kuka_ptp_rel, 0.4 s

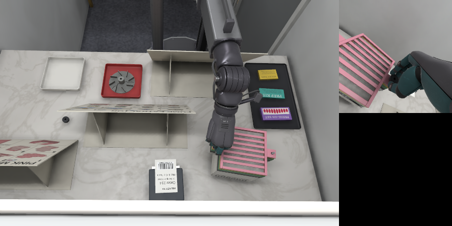R joints -2 93 197 -7 -57 12, 836 24 194, -1 -1 -100, 99 -14 0, 18, tips 15 30 122, 24 62 123, 6 65 122, -8 29 64, -17 31 56. Torso joints 704. Base. Camera 1035 -163 902, -40 4 -92, 4 100 3

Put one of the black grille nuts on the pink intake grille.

PTP_REL {A1 0.01, A2 -0.33, A3 0.3, A4 -0.02, A5 0.33, A6 0.04}
GRIP(2.6)
